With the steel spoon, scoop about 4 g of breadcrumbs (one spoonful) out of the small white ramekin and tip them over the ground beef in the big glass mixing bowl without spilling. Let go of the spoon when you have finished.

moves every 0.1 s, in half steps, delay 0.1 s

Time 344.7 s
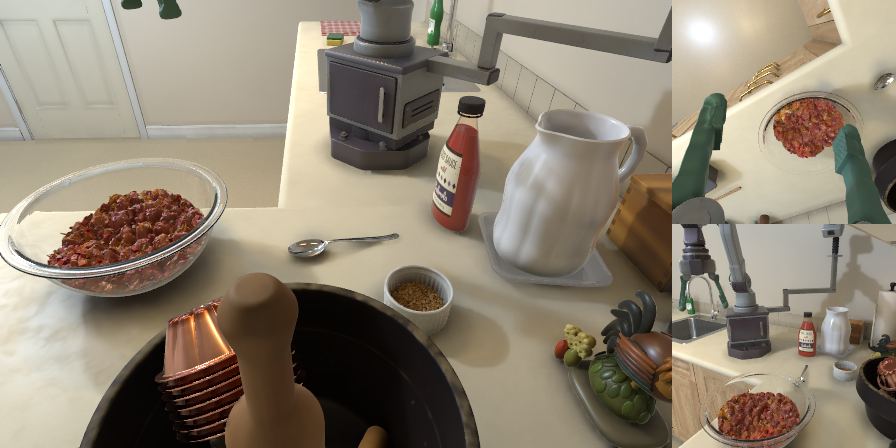C536 R430529422500600500575500434100

hold
R508504497501502498500
R520510490501504498500
R542520478502508496500
R564530469505512494500
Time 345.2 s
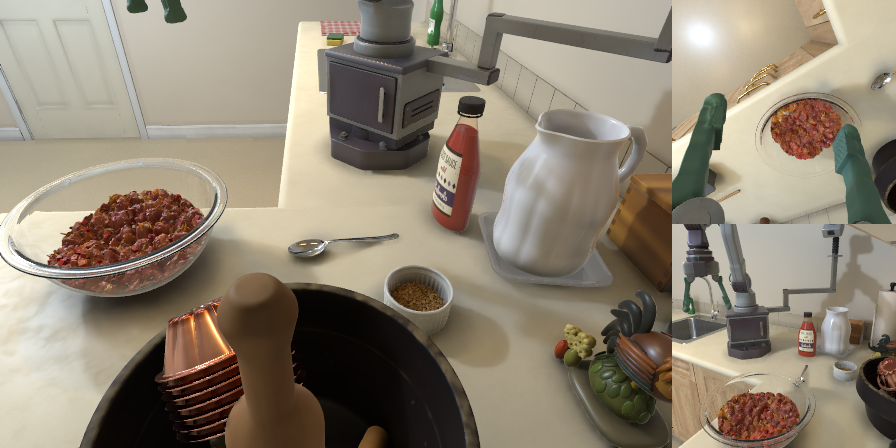C536 R435531420502600501573499431100

R577540464506516492500
R581546462504516491500
R582550460504516491500
R582552460504516491460
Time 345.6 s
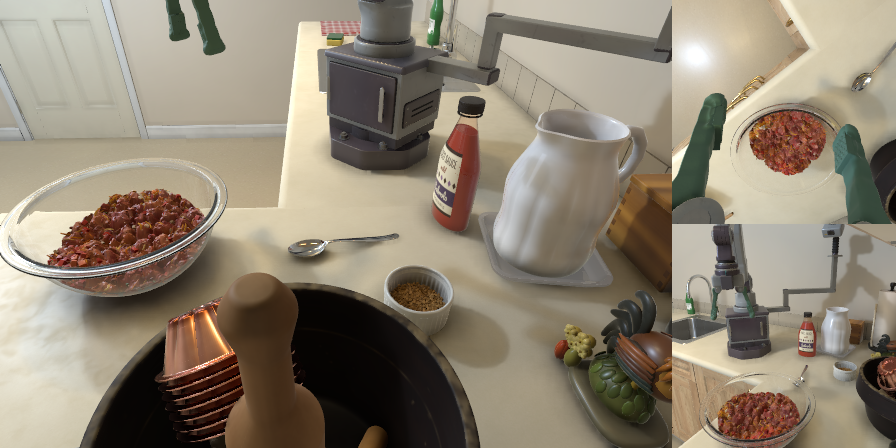C536 R453541412508600505564498423100

R581554462504516493460
R578558463504516493460
R576562463504516491460
R573566464504516491461
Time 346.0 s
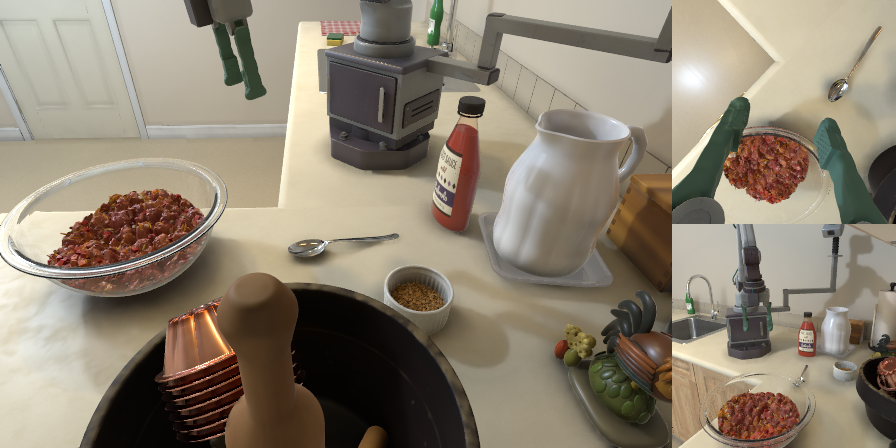C536 R469552404513599507555498416053

R570568465504514493500
R568570466502514492500
R567572468502514492500
R565574467504512493500
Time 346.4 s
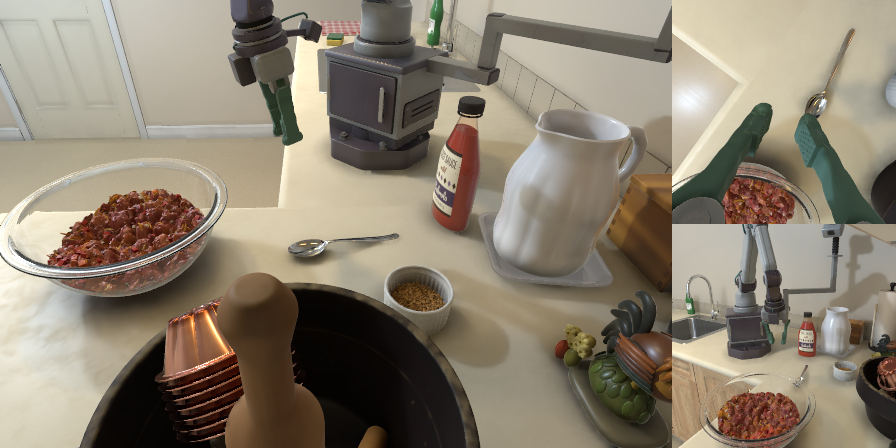C536 R486570396521598508544499410024

R565574467504512493500
R564574469504514493500
R561574470502514492500
R557572470501512494500
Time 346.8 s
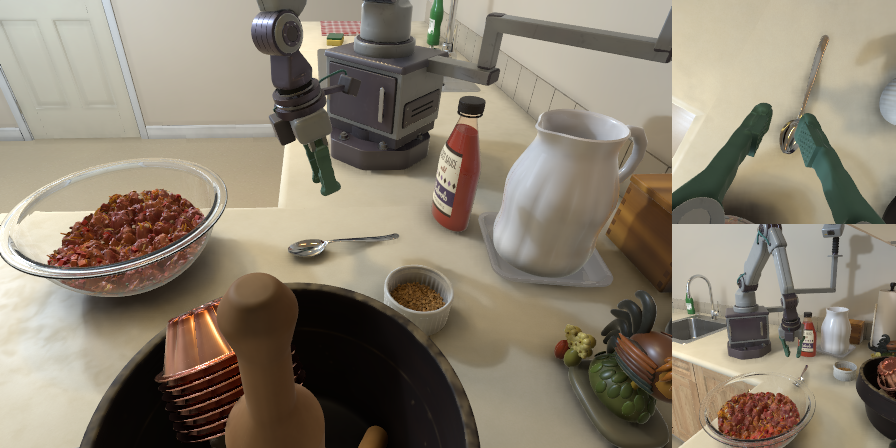C536 R500587389526596510534500406024

R545558475502508496500
R533540483500506496500
R518522491
hold
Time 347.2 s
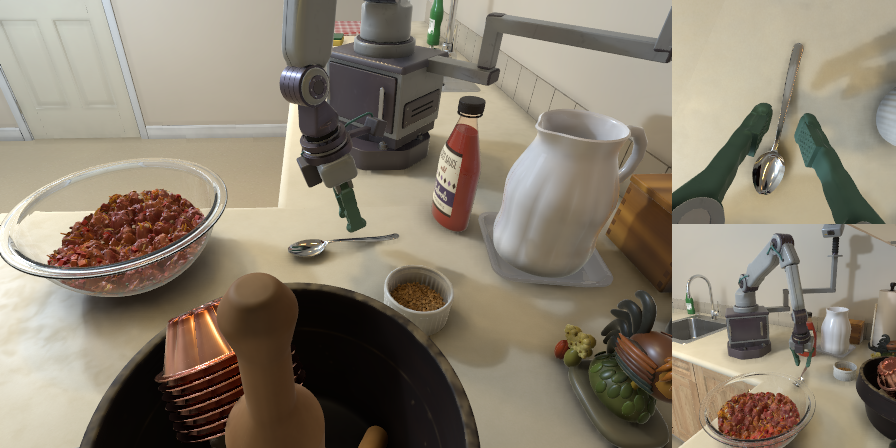C536 R508597386529595509530500405024

R501500498500500500500
hold
hold
hold
R504508502
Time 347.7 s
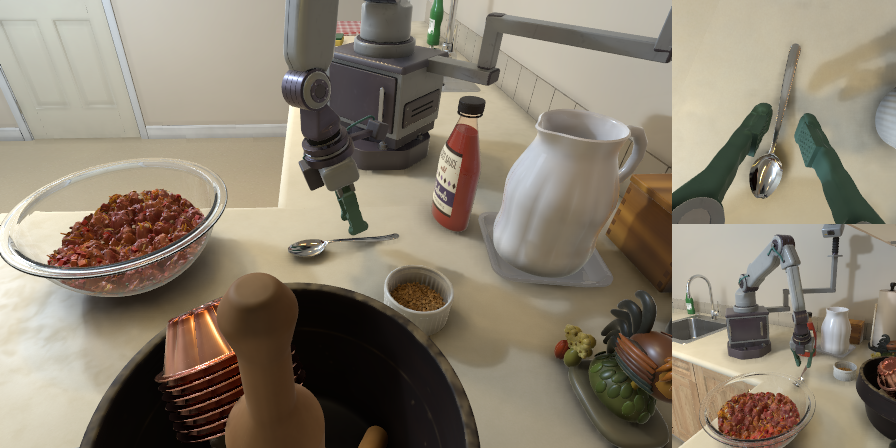C536 R508597385529595509530500405024

R507516504
R511524505500498500500
R511530505
R507530504
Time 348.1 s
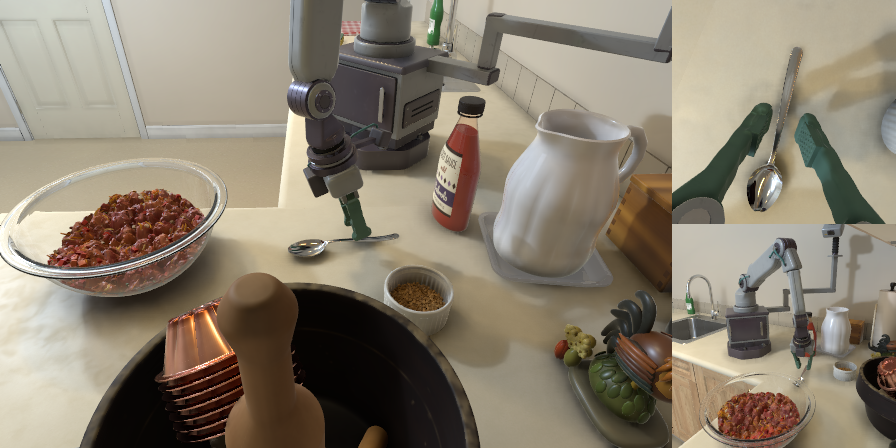C536 R510601386529595510531500405024

R502526501
R500520500
R500514500
hold
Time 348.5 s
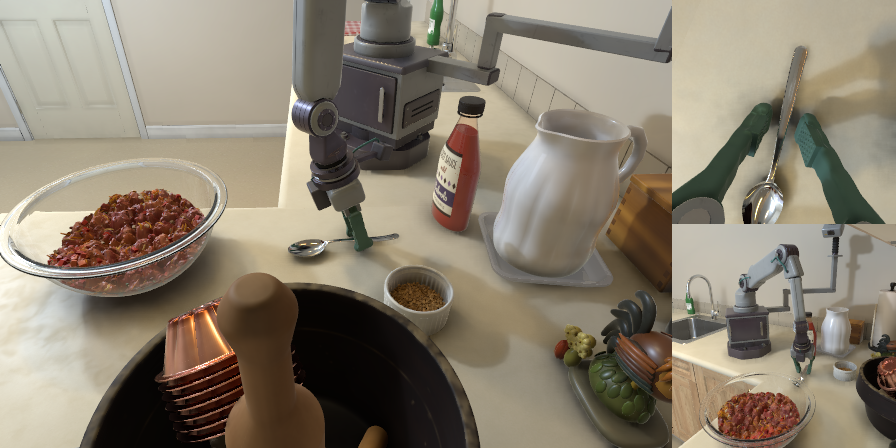C536 R510606387529595510531500405024

R500502500
hold
R500500500500500500491
hold
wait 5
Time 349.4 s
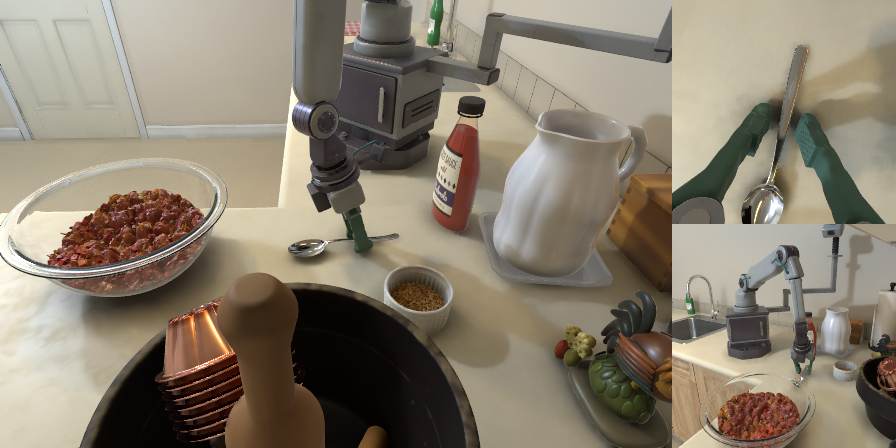C536 R511607387529595510531500405020

hold
R500500500500500500485
hold
hold
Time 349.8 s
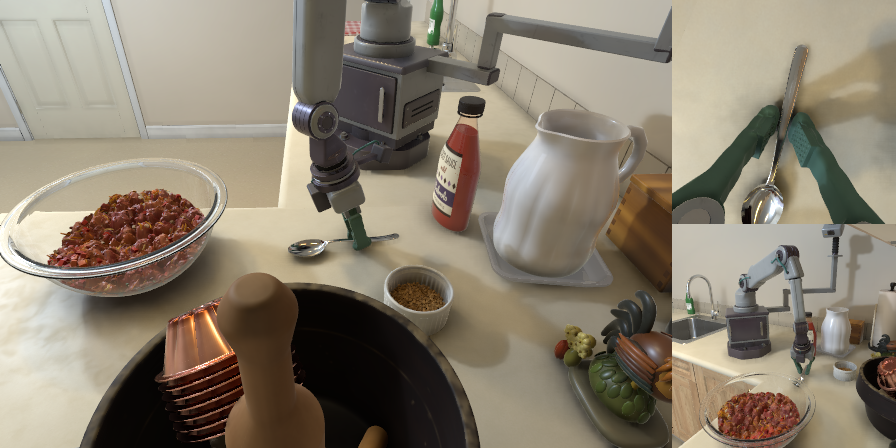C536 R511607387529595510531500405008

hold
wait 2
R500490500
R500480500
R501462498499502497500
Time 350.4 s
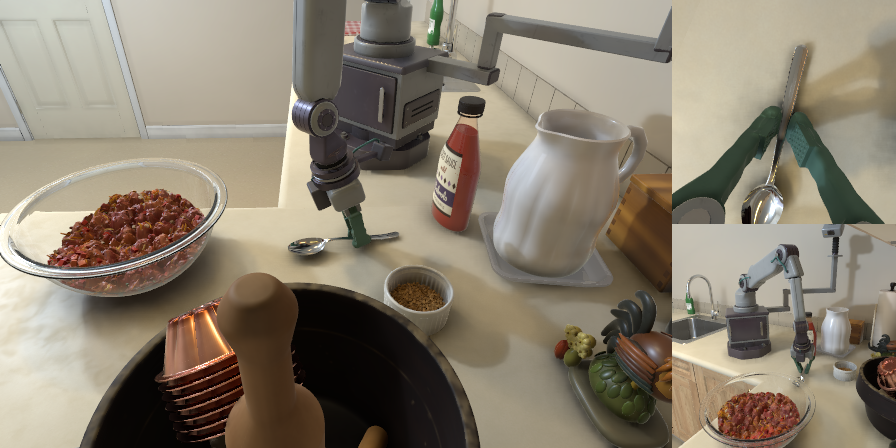C536 R511605387529595510531500405007

R503444495499504493500
R509430486500506487500
R515424478499510479500
R518420471498516472500
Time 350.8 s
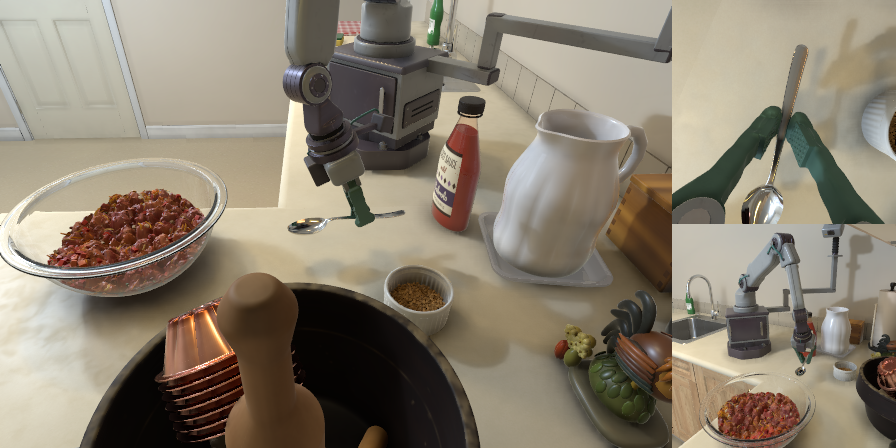C536 R512590384539592507525496403007

R520416468498518468500
R520420468496518467500
R520426468496518467500
R521430466497516465500
